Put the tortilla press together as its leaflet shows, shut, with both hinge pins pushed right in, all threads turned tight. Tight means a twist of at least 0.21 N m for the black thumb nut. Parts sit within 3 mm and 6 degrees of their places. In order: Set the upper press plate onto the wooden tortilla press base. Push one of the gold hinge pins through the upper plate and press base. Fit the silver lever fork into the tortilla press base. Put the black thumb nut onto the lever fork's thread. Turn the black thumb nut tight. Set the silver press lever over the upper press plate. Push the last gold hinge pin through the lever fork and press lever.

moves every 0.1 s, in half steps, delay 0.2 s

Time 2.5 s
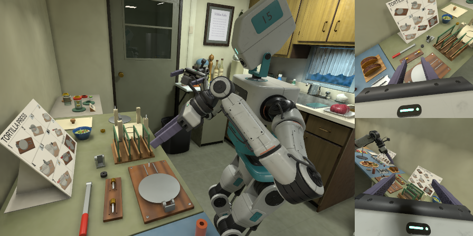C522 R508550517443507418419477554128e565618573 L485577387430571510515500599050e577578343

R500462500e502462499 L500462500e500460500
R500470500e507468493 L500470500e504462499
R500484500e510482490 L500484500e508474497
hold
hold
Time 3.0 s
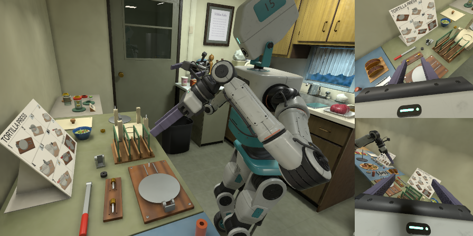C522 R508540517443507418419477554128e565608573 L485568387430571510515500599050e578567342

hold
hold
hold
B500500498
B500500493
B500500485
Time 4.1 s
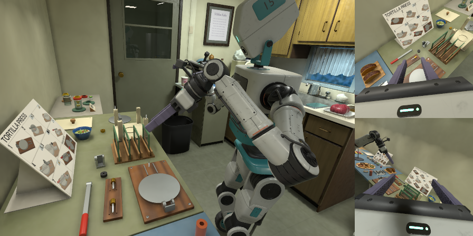C522 R511540524438507422423477559128e573608575 L480568395431571515521500598050e570566345

B500500447
B500500442
R501500502 B500500438
B500500434
L498500501 B500500429
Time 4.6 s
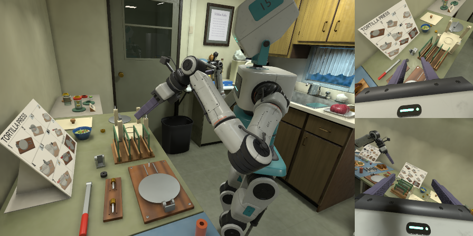C522 R523540544423507437437477574128e597608581 L466568425435571529541500591050e540566359

B500500425
B500500423
L501498502 B500500421
B500500419
B500500418
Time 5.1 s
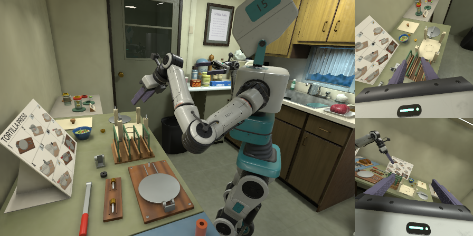C522 R546540566408507461460477589128e629608581 L458568468446571546565500576050e510566384

B500500417
B500500417
B500500417
B500500418
B500500420
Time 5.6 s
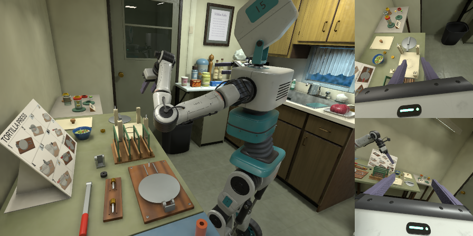C522 R579540582401507491490477597128e661608571 L464568517463571560585500552050e487566421

B500500422
B500500425
B500500429
L499500498 B500500433
B500500436
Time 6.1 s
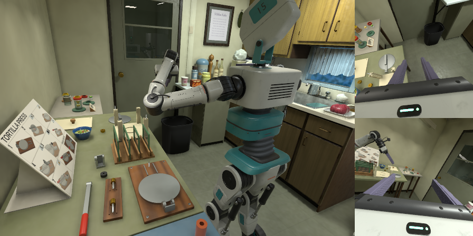C522 R609540587402507519517477596128e683608556 L481568556481571568596500527050e478566453

B500500441
B500500446
B500500452
B500500458
L499500498 B500500464
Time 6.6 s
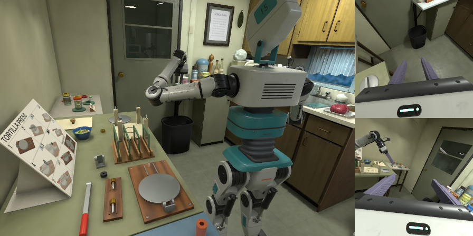C522 R638540584410507543540477589128e702608534 L506568586499571571600500502050e477566490

R498500501 B500500470
B500500476
B500500483
R497498499 L497500499 B500500491
hold
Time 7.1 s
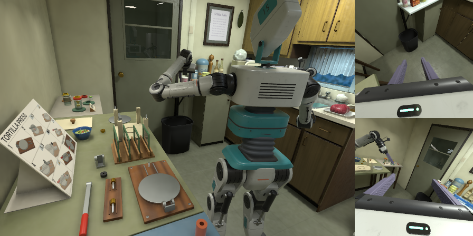C522 R650540581415507553550477583128e708608525 L519568597507571571600500490050e479566502

L499500498 B502500504
B504500509
B507500515
B510500521
R498502501 L497500499 B513500527
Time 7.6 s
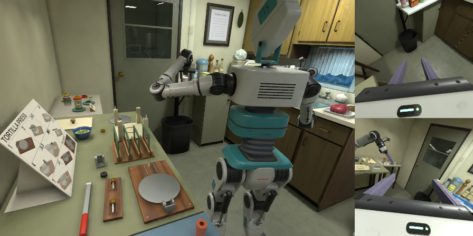C522 R650540581416507553550477583128e708607526 L519568598507570571599500490050e479566503

B515501532
B518501537
B520501542
B522501548
B525501552
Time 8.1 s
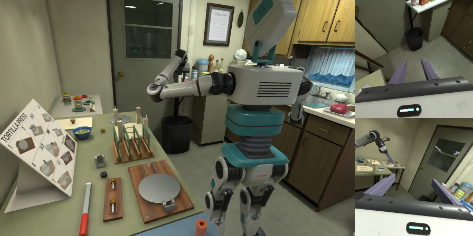C522 R635540594410507542540477589128e698608548 L503567594498570571600500502050e474566493

B527501557
R498500501 B529501561
L499500498 B530502565
B532502568
B534502571
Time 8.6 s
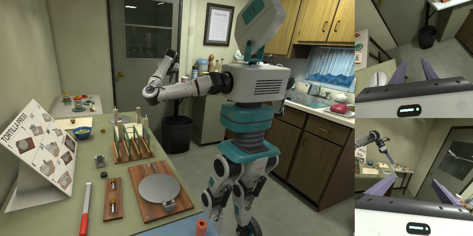C522 R606540610403507522520477595128e676608580 L477567582483570569597500524050e471566476

R498500501 B535502574
B536503577
L499502498 B537503580
B538503581
B539503582
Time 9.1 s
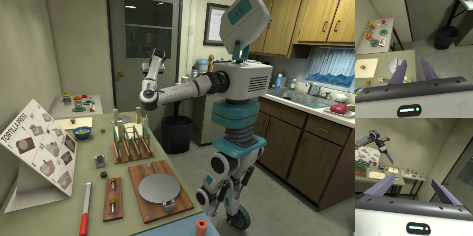C522 R569540621400507497495477597128e648607607 L451567561466570563588500547050e471566459

B539503583
L499500498499498498500 B540503585
B540503585
L500500500500500500500 B540503584
B539503583
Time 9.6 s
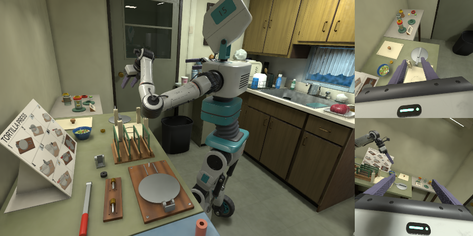C522 R514540620408507462462477589128e588607636 L425567523447571546566500575050e480566433

B538503583
B538503582
B538503580
B537503577
B535503574
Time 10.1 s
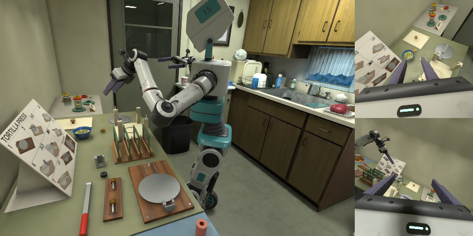C522 R473540605422507437438477575128e545607641 L415567487436571530542500591050e492566417

L500500500 B533502572
B532502569
B531502565
B529502561
B527501558
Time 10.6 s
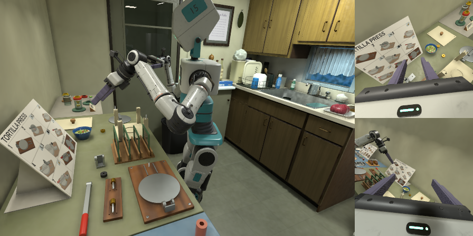C522 R435540576445507417418477552128e488607632 L416568446430571509512500599050e511566403

B525501553
R501500502 B523501548
B520501543
L500500500 B518500538
B515500533
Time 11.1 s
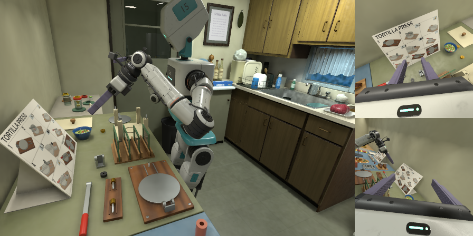C522 R416540554462507408410477536128e462607620 L422568422429571495493500600050e523566398

R499500503 L498500501 B513500528
B510501522
B508500516
R501500502 L499500503 B505500510
hold
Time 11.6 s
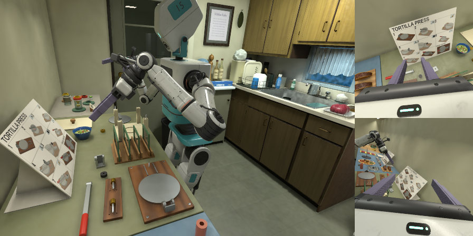C522 R407540537474507404406477524128e443607608 L429568407431571486481500598050e532566396

hold
L502498499
hold
hold
hold
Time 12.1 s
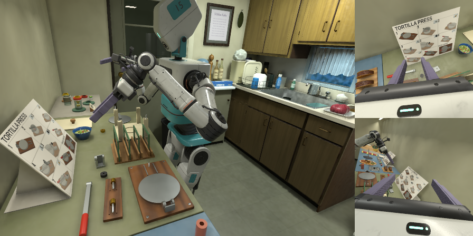C522 R406540536475507404405477523128e442608608 L429568406431571486480500598050e532566396

R502526499510498493460
R502556499520496486460
R499586503530494480460
R496608508537492472460
R492622517541494467460e510486539
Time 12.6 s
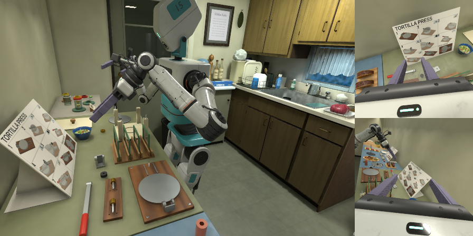C522 R406551536479522405403483518092e444607612 L429567406431571486479500598050e532566396

R489628530542494466462e511482544
R487628541544492472500e515464565
R487626548542488481500e512456567
R488620557542480493500e508450565
R490616563539470504500e504450555
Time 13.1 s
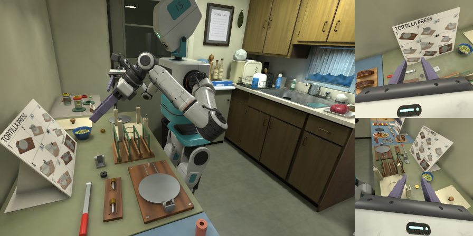C522 R404582543495558418400504509050e447602623 L429567406431571486480500598050e532566396

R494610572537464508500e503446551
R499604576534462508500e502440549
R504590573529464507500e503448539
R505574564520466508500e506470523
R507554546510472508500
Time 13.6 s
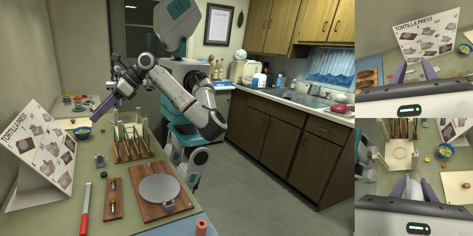C522 R402613562514582445402503479050e449588638 L429567406431571486480500598050e532566396

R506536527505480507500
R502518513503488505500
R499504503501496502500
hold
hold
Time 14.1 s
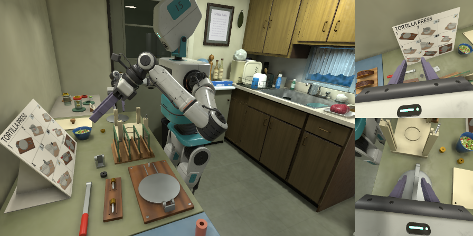C522 R403624571520587454408500460050e451584642 L429568406431571486479500598050e532566396

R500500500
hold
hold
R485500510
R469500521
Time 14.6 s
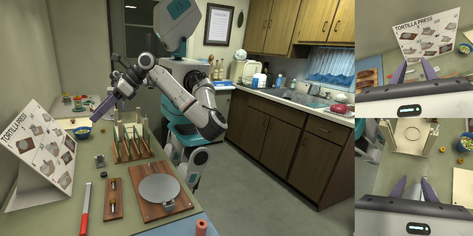C522 R403624571520587454408500460050e451584642 L429568406431571486479500598050e532566396

R457502529500502500500
R452502533
R460502530e482484498
R471502522e486476505
R484500511501502502500e492482506
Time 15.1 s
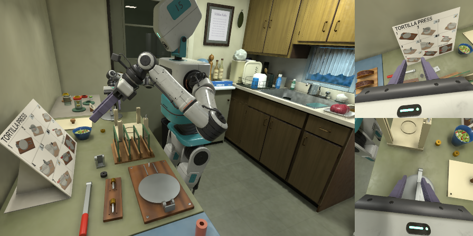C522 R393624578520586454408500461050e446582641 L429568406431571486479500598050e532566396

hold
hold
R500500500
hold
hold
R480506514
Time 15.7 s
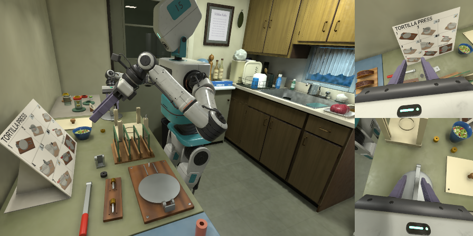C522 R391624579519587454408500462050e445579641 L429568406431571486479500598050e532566396

R464516525
R471532515500502500500
R490542500
R500542493
R503534493
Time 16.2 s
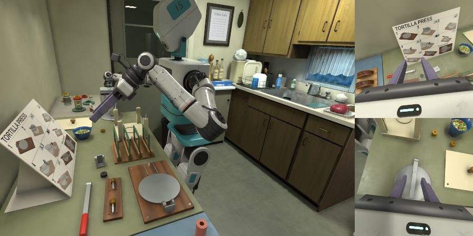C522 R386630582519586453407500462050e443581639 L429568406431571486479500598050e532566396

R502520496
hold
hold
R500500500500500500460
R500500500500500500460
R500500500500500500460
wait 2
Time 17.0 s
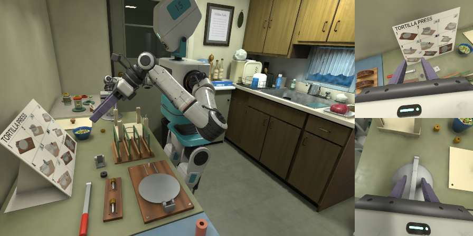C522 R386635581519587454407500462050e444583638 L429568406431571486479500598050e532566396

R500500500500500500471
hold
hold
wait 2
R499478498
R498456494
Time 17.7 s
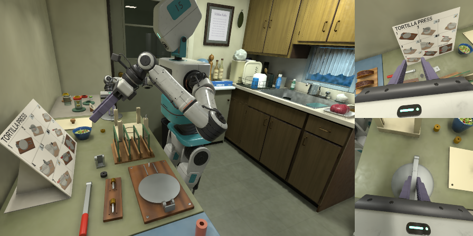C522 R386635581518587454407500462018e444583638 L429568406431571486479500598050e532566396

R493442476
R488440455
R482444428496500501500
R476448405e450502452
R475452396496502501500e446500442
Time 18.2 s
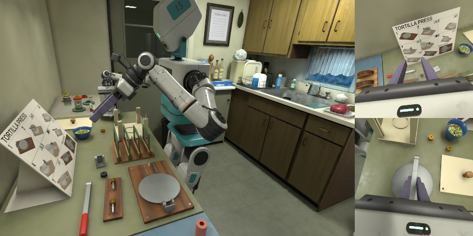C522 R384623574519587454407500463018e440581636 L429567406431571485479500598050e532566396

R475450396496502501500
R476450395494502502500
R480450397494502502500e453488435
R491450402e457478445
R500448408e463478446
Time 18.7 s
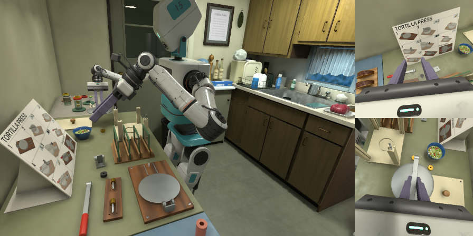C522 R377611546518585451407498464018e425582619 L429568406431571485479500598050e532566396

R512448412
R524448415
R538448421500498500500e476474458
R547446427502498499500e478470461
R555448435503498498500e481472462
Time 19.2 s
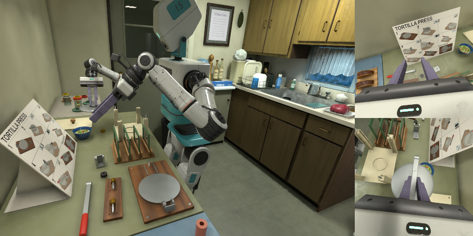C522 R381596519517585451407498463018e414575601 L429568406431571485479500598050e532566396

R559452445504498499500e484468472
R549462459e488472482
R535472473502500499500e493484483
R519486489e497492492
R506494498
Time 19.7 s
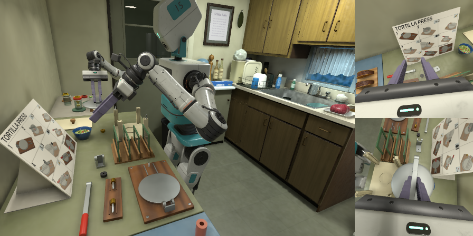C522 R394586506518587454407499463018e410568594 L429568406431571486479500598050e532566396

hold
R500496500
hold
B500500507
B499500519
L502500499 B499500532
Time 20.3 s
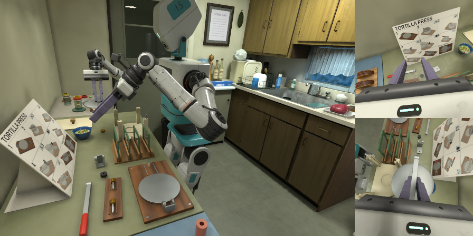C522 R396585505519587454407500463018e409567593 L430568406431571485479500598050e533566396

L503500498 B498500544
R501496497 B498500554
L503500501 B498500562
R502496499498498501500 L503500501 B498500569
B497500573
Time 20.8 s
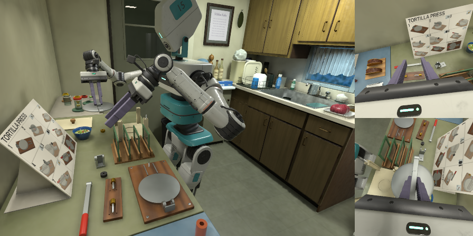C522 R401585489525587457413500451018e403567578 L448568395433571476467500594050e551566399

L503498501 B497500574
L503498501 B497500573
B497499570
B498499564
B498500555
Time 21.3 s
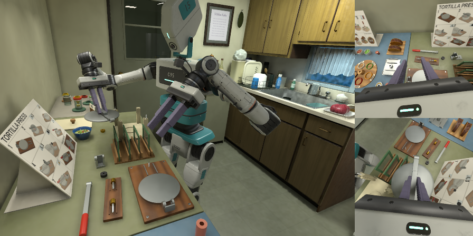C522 R421585456537587466432500426018e396567539 L494567381443571458440500580050e594566418

B498500545
L498502501 B499500534
R498496504 B500500521
L497500499 B500500509
R497498502 L497498499
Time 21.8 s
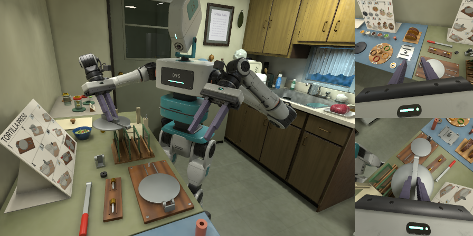C522 R436585441542587473446500416018e397567522 L520568379451571449427500569050e610566430

L498498501
hold
hold
R517506486500506500500
R536516468500512500500
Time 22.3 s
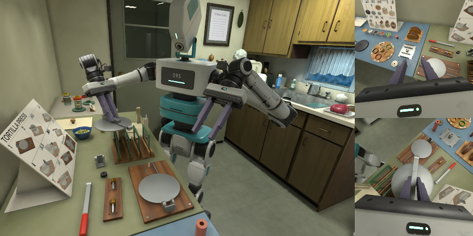C522 R437585440542587473447500415018e397567520 L522568379452571448426500567050e611566431

R556528452500518500500
R569534441499522498500
R577538435499524498500
R579538431500526500500
R581538430500526500500
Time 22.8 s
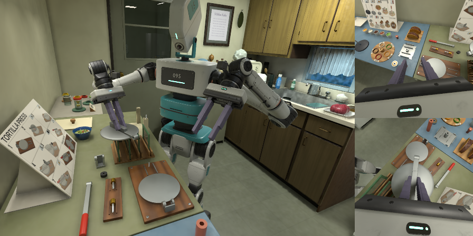C522 R450593428538587467435500424018e404571511 L522568379452571448426500567050e611566431

R581538430499526498500
R579540431499526498500e566518448
R579540431499526498500
R581538430499526498500
R577538432497526499500
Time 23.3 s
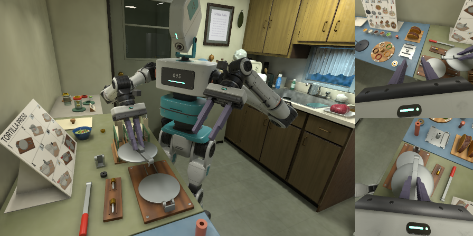C522 R472605409529587460418500442018e421575496 L522568379452571448426500567050e611566431

R567538442498522501500
R553538457500518500500
R531536474499512498500
R512532489
R501520497
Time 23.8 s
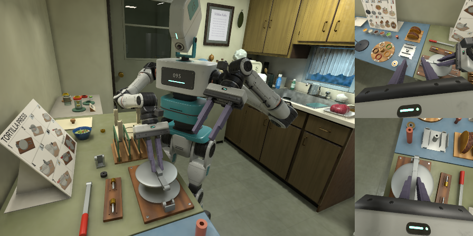C522 R489615394520587455409500459018e437575487 L522568379452571448426500567050e611566431

hold
hold
hold
hold
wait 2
R501500502
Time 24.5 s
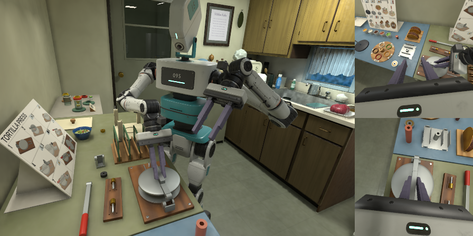C522 R490621393520587454408500461018e439577487 L522568379452571448426500567050e611566431

R501506502
R501508502
R500508500
R500508500
R501508502498500501500
R501506502
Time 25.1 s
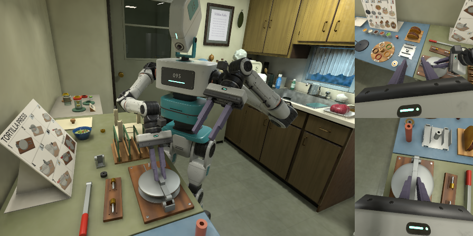C522 R490623393520587454408500461018e439578487 L522568379452571448426500567050e611566431

R501506502
R500508500
R500508500
R500506500
R501506502
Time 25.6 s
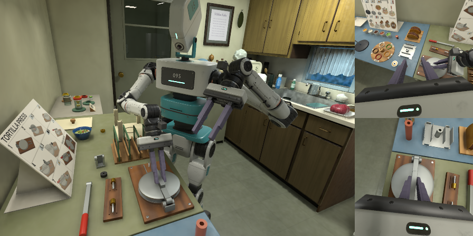C522 R490626393519587454408500461018e439579488 L522568379452571448426500567050e611566431

R501506502
R498506501
R498504501
hold
hold
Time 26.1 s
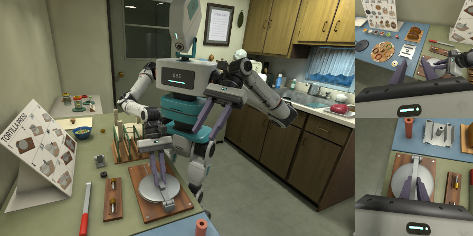C522 R490628393519586454408499461018e440580488 L522568379452571448426500567050e611566431

R500504500500500500518
hold
hold
hold
hold
hold
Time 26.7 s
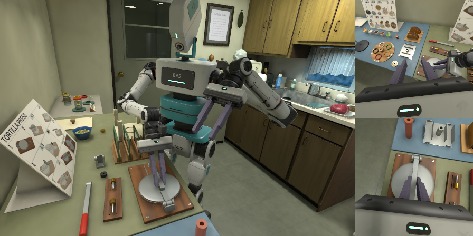C522 R490628393519586454408500461026e440580488 L522568380452571448426500567050e611566431

hold
hold
R498474501 L477512499515496504495
R495446503502500499503 L453526498532494507486
R476434511 L427542499544490508500
R454436524500500500505e458486509 L407552506554486509500
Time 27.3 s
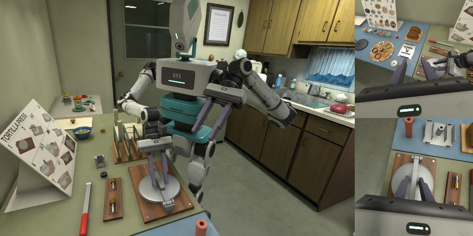C522 R490625393519586453408500461036e438578488 L519569379452574453425493566050e605568427

R427440538500500500500e438494526 L393558518556486503500
R409446548502500499503e426494536 L393560527552488498500
R401448553 L394564534545486491500
R401450553502500499503 L398570536536484485500e403488486
R399452555 L406574536527484479500
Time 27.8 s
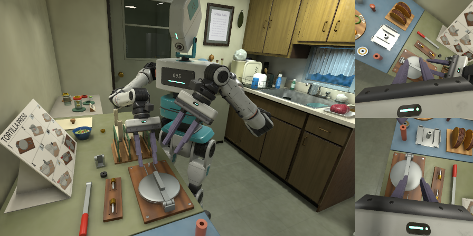C522 R476610401520586454408500461044e425576493 L495583382452587484420464547036e580572419

R400454556503500501503 L412576531520482472500
R401458558 L416584526507480464500
R403462560500502500500 L423586519493478458500
R409470558500504500500 L436578505478474457500
R420478553500506500500e464500557 L444564492465474459500
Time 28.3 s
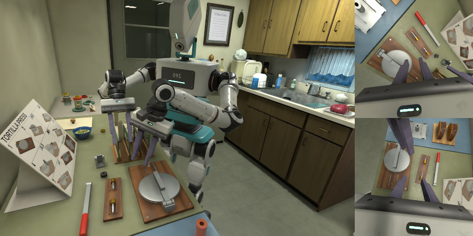C522 R446596418520587454408500462050e403571512 L467606392480598499405481523036e542567420

R421482554500506500500 L440542487452476465500
R410484564500508500500 L419514492438484477500
R402486570500510500500 L425498483432482493500e412476570
R403492571498512501500 L467508455435470508500e459496540
R408502568496516501500 L505522433445464518500e492512513
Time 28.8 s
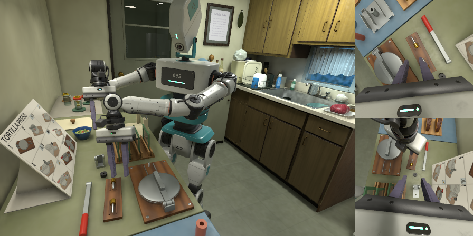C522 R424590432517586452406500467050e395571526 L451618391513593465401516503036e514561435

R414512566493524500500 L519526443461472517500e503518501
R418522564490534500500 L517514464476482511500
R423532560486542500500 L510506486
R431540555482548502500
R439548549480552502500
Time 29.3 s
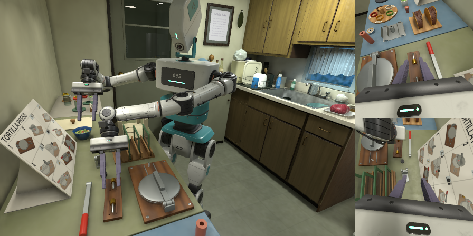C522 R399592451507583445401499487050e389570555 L450622379520571432404501473036e509562441

R452548543481548501500
R468540531486538500500
R482526517488526501500
R493512507
R497504502500504500500
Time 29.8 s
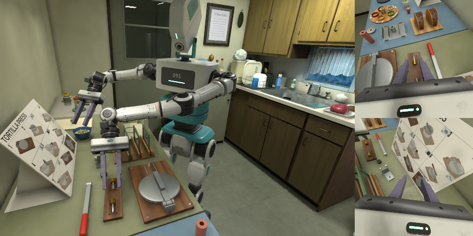C522 R384604464477572434405499532050e393562584 L450622379519571432404500473036e509563440

hold
hold
L502516492500500500492
L503532483498498501489
L505536482
